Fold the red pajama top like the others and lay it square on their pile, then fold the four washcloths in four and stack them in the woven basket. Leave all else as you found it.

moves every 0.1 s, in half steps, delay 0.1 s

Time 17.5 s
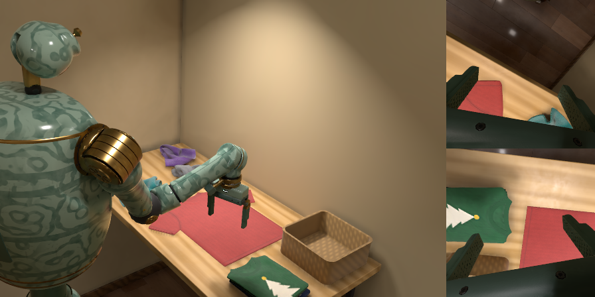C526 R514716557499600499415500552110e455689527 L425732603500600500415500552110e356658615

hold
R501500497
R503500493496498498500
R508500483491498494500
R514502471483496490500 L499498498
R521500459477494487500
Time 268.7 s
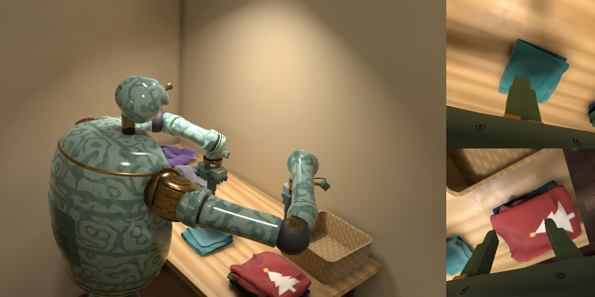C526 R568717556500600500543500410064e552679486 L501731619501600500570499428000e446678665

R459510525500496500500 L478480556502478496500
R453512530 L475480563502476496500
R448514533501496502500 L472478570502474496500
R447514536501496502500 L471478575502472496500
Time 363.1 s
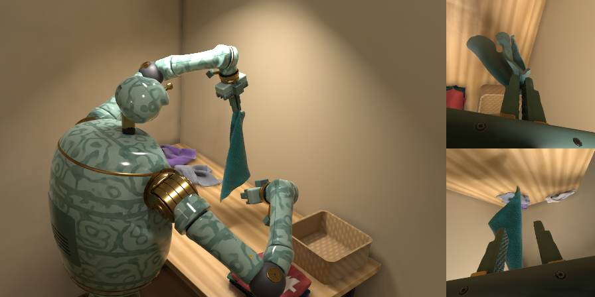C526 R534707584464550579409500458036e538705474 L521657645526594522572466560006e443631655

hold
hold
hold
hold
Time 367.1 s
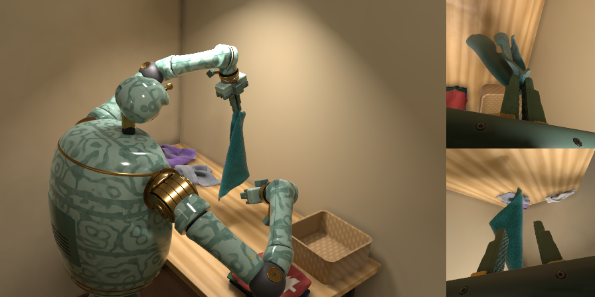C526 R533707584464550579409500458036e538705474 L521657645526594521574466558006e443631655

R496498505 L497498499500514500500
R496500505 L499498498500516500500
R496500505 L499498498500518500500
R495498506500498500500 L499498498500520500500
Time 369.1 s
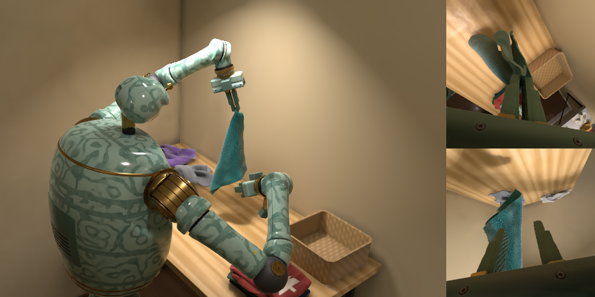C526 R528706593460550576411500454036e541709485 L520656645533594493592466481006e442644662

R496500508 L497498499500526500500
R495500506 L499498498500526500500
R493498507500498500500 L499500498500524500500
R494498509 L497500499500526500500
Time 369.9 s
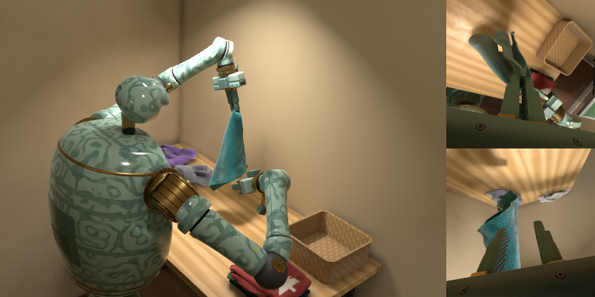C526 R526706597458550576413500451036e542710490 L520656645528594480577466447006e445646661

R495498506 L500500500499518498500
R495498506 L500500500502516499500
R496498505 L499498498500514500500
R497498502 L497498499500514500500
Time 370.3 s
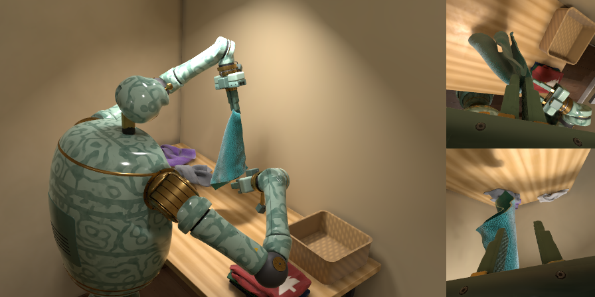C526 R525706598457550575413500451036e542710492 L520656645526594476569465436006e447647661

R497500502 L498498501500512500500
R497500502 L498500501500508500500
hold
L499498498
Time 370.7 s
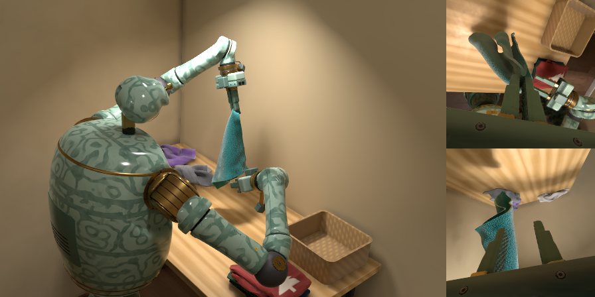C526 R525706599457550575413500451036e542710492 L519656646523594474563465430006e448647660

hold
hold
hold
hold
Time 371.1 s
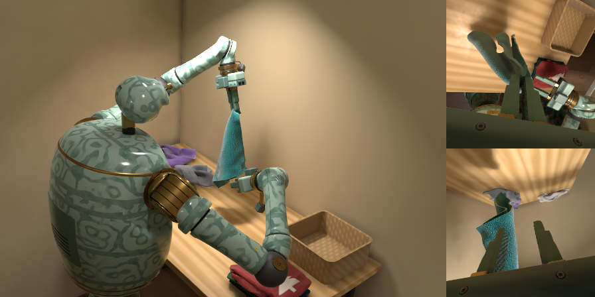C526 R525706599457550575413500451036e542710492 L519656645523594474563465430006e448647660

hold
L498498497
hold
hold
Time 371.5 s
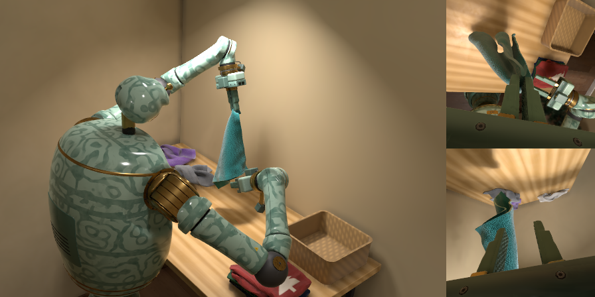C526 R525706599457550575413500451036e542710492 L519656645523594474563465430006e448647660

hold
hold
hold
hold
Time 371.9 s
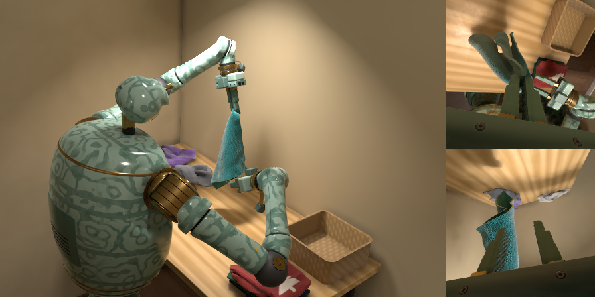C526 R525706599457550575413500451036e542710492 L519656645523594474563465430006e448647660

hold
hold
hold
hold
hold
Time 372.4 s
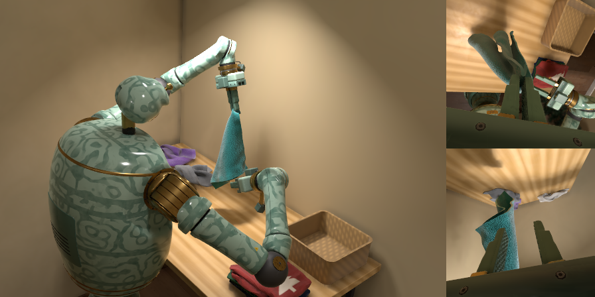C526 R525706599457550575413500451036e542710492 L519656645523594474563465430006e448647660

hold
hold
hold
hold
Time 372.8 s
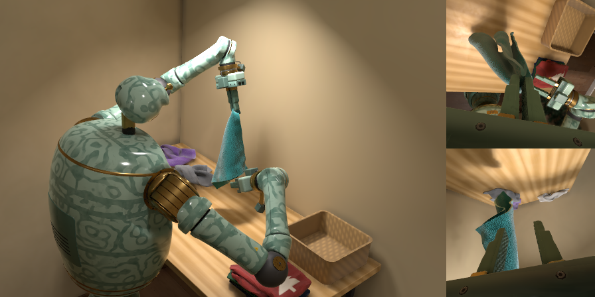C526 R525706599457550575413500451036e542710492 L519656645523594474563465430006e448647660

hold
hold
hold
hold
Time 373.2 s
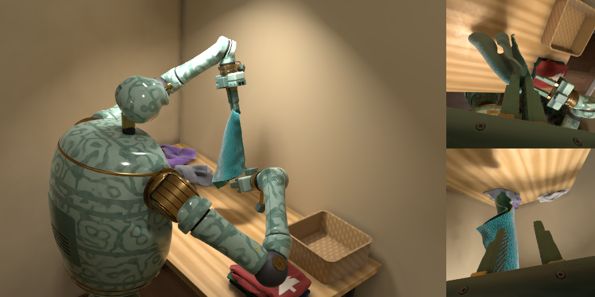C526 R525706599457550575413500451036e542710492 L519656645523594474563465430006e448647660

hold
hold
hold
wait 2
R501498502500498500500 L500500500502504499500
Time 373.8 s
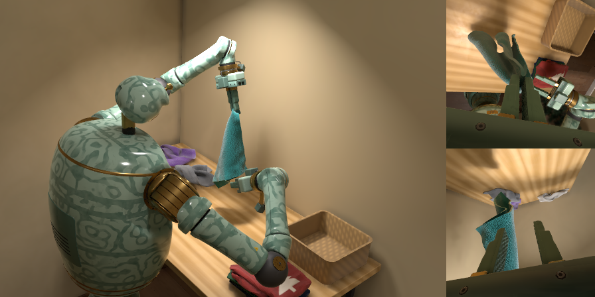C526 R525706599457550575413500451036e542710492 L519656645523594474563465430006e448647660

R504498502500496500500 L498500501503508498500
R506498501500496500500 L497500499503512498500
R507498500500496500500 L497500499503512498500
R507498500500494500500 L497500499505514497500
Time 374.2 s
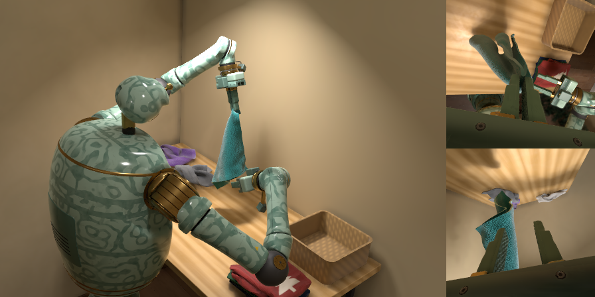C526 R526706599456550574414500449036e543710493 L519656645523594475558466426006e448647660

R508498502500494500500 L497500499505516497500e497498499
R509498503500494500500 L497500499507520495500
R511498502500492500500 L497498499507522495500
R514498503500492500500 L497500499505522494500e499500503
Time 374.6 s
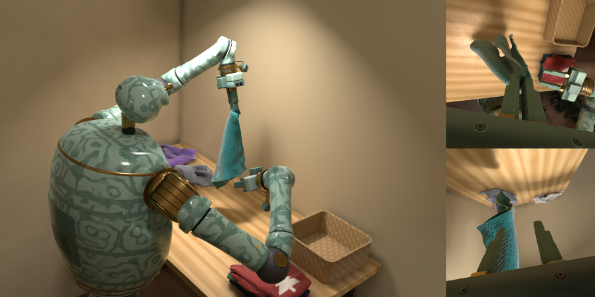C526 R528706600452550572417500445036e543710495 L519656645523594476547467418006e448647660

R512496504500492500500 L498500501507524493500
R511498505500490500500 L497500499508524494500e497502502
R513498505500490500500 L497502499508524494500
R513498505500492500500 L497500499508524494500e499498503
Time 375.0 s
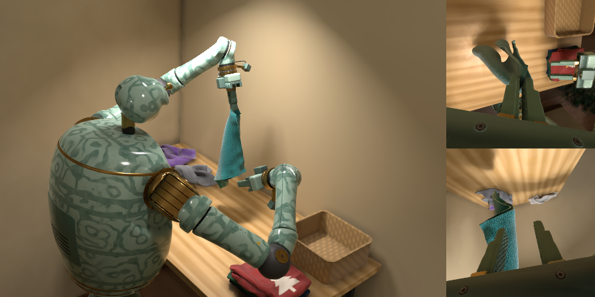C526 R531705601447550568421500439036e545708499 L519656645523595477530470409006e448648660

R512496507502492499500 L497500499505524494500e495496503
R512498507500492500500 L497500499505524494500
R512498507500492500500 L497502499508524494500e498500504
R512498507500492500500 L498502501508524494500
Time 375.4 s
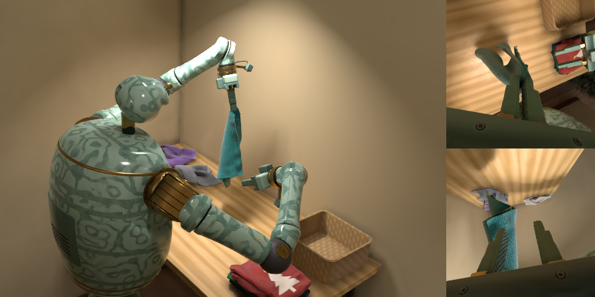C526 R534705602442550565425500433036e546707503 L518657645523595477511474404006e447648660

R510498508500490500500 L498500501508524494500e497500502
R511496509500490500500 L497500499508524494500
R511496509500492500500 L497500499508524494500
R511498509499492498500 L499500498508526494500e495498503
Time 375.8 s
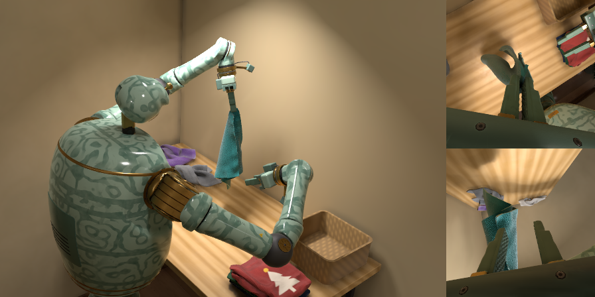C526 R536704604437549560431500428036e547706508 L518657646523595480492481402006e447648661

R511498509502492499500 L499500498508526494500
R510498510502492499500 L497500499507524495500
R510498510500492500500 L496502498507524495500e495504503
R511498509500490500500 L497500499508524494500
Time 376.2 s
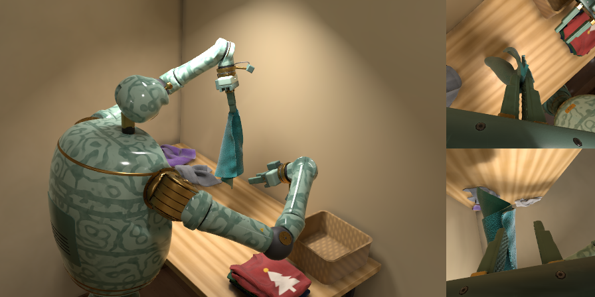C526 R539704606434550556435500424036e548703513 L518658646523595481472487405006e447648661

R510496510500490500500 L497500499508524494500
R510496510500492500500 L499500498507524495500
R510498510499494498500 L499500498507522495500
R508498509499494498500 L499500498505518497500
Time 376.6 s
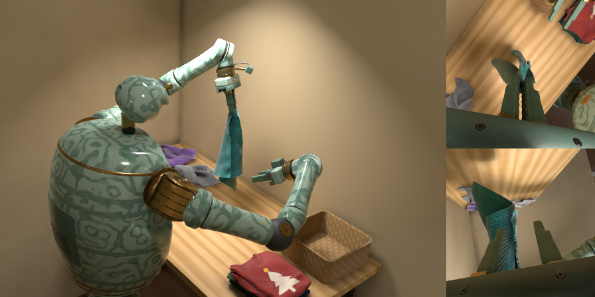C526 R541704609430549551441500419036e549701519 L518658646523596482455494411006e447649661

R506498508500494500500 L497500499505516497500
R506498508500494500500 L497500499505516497500
R503498508500496500500 L497500499503514498500
R503498505500498500500 L499498498503510498500
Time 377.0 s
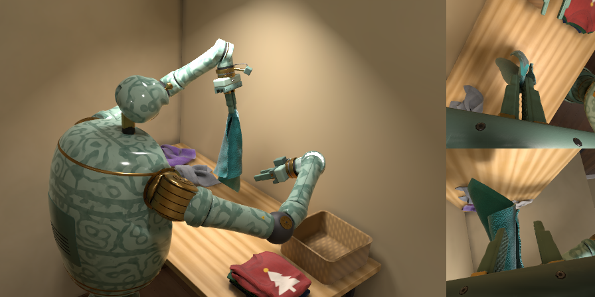C526 R543704611427550547445500416036e549698524 L517659646524596483443499418006e447650661

R502498503500498500500 L499498498503508498500
R501498502
hold
hold
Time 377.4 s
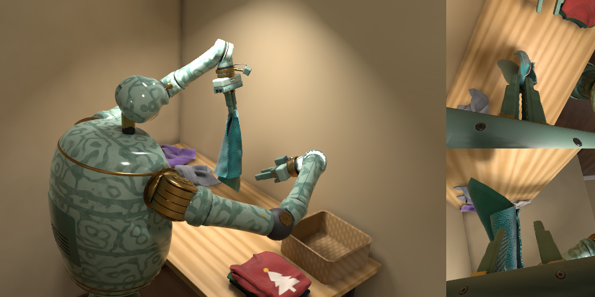C526 R544703612427550546447500415036e549697526 L517659646524596483438502422006e448651661

hold
hold
hold
hold
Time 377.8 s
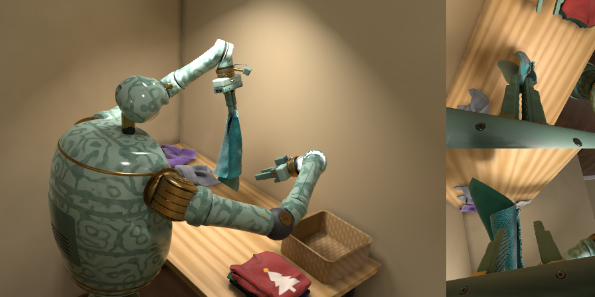C526 R544703612427550546447500415036e549697526 L517659646524596483438502422006e448651661

hold
hold
R492490503501500502494
R484478508502502503500
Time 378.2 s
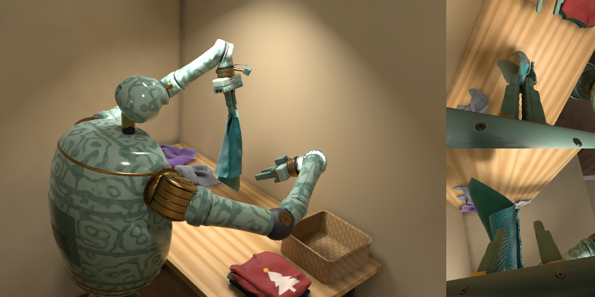C526 R544703612426550546447500415036e549697526 L517659646524596483438502421006e448651661

R476468514506502505500
R469462519507504507500
R465460524506506508500
R462462526507506510500
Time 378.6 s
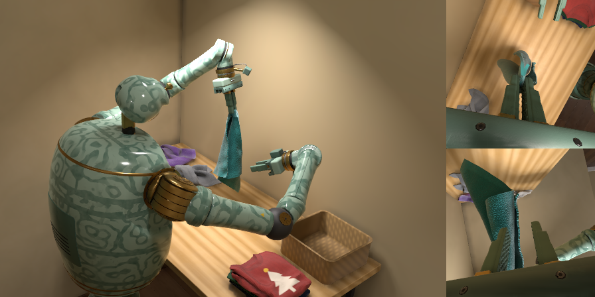C526 R538696616426544550444501417030e548697527 L517659646524596483438502421006e448651661

R460464527507504510500
R460466527507504510500
R459470528507506510500
R457474529507506510500
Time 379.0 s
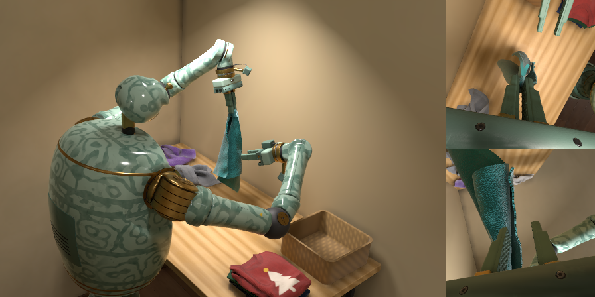C526 R530688622425536555441500419030e547699530 L517659646524596483438502421006e448651661

R458478531508506509500
R461482529508506509500
R468486524506504508500
R476490519503504505500
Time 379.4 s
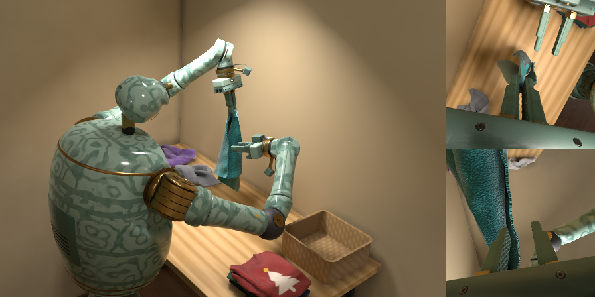C526 R521684629425528560438500422030e544703533 L517659646524596483438502421006e448651661

R487496509
R496498501
hold
hold
hold
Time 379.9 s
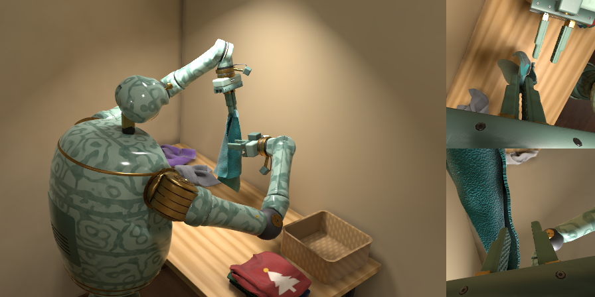C526 R519683631425526561437500423030e543704535 L517659645524596483438502421006e448651661

R495498506
R489498515501500502500
R483498521
R480498521
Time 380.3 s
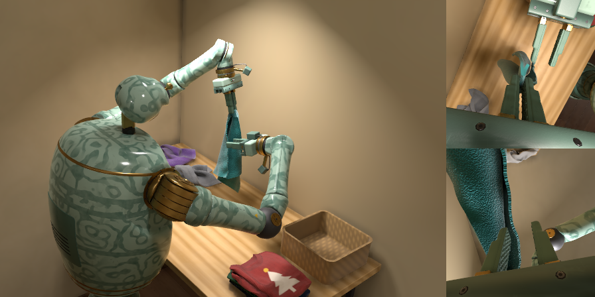C526 R517683633425526561437500422030e542704537 L517659646524596483438502421006e448651661

R477498520
R476502519
R476502514
R482502510
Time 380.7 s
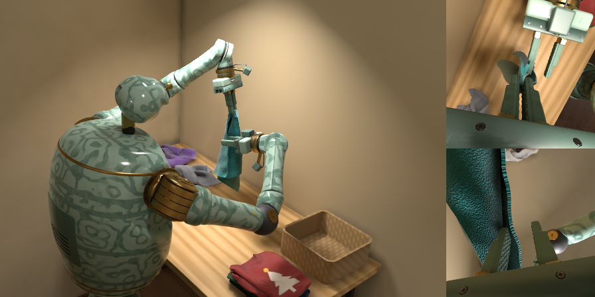C526 R512683638425526561437500422030e540704541 L517659646524596483438502421006e448651661

R491500504
R496500501
hold
hold
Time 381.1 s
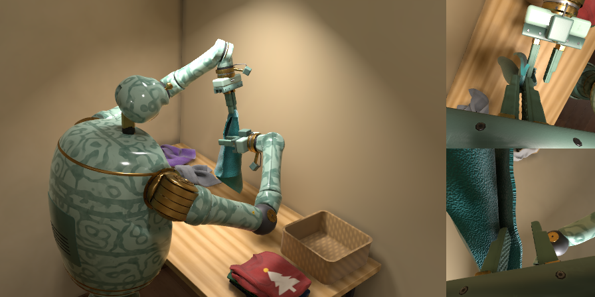C526 R510684639425526561437500423030e539704542 L517659646524596483438502421006e448651661

hold
hold
hold
hold
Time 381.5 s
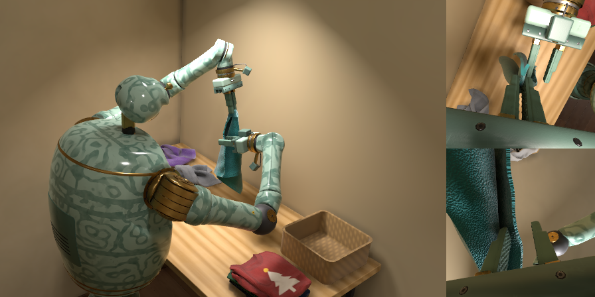C526 R510684639425526561437500422030e539704542 L517659646524596483438502421006e448651661

hold
hold
hold
hold
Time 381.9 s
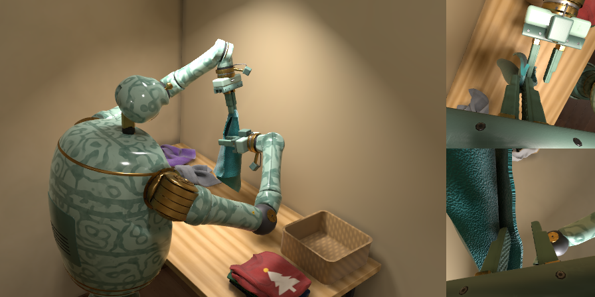C526 R510684639425526561437500423030e539704542 L517659646524596483438502421006e448651661

hold
hold
hold
hold
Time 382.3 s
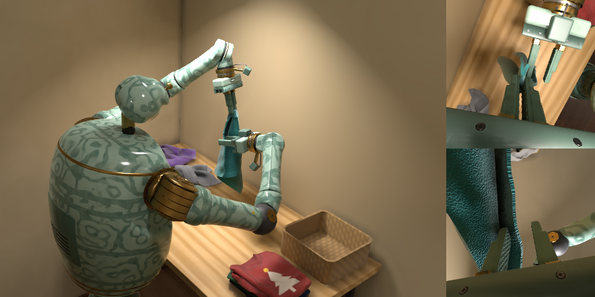C526 R510684639425526561437500423030e539704542 L517659646524596483438502421006e448651661

hold
hold
hold
hold
